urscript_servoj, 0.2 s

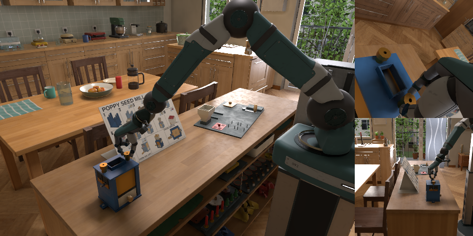R joints 63 43 100 1 0, 357 -540 976, -1 0 -100, 47 -88 0, 9, tips 16 30 124, 17 63 125, 7 44 70. Torso joints 739. Base. Camera 786 136 1474, -65 -63 -42, -70 72 1
servoj([1.0927, 0.7518, 1.7393, 0.0088, -0.0087])
rq_move(232)
set_thumb([0.016, 0.030, 0.124])
set_index([0.017, 0.063, 0.125])
set_middle([0.007, 0.044, 0.070])
set_torso([0.739])
set_base([0.000, 0.000, 0.0000])

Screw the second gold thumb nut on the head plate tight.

servoj([1.1008, 0.7517, 1.7534, -0.0130, 0.1082])
rq_move(255)
set_thumb([0.018, 0.058, 0.113])
set_index([0.020, 0.036, 0.113])
set_middle([0.007, 0.044, 0.067])
set_base([0.000, 0.000, 0.0001])
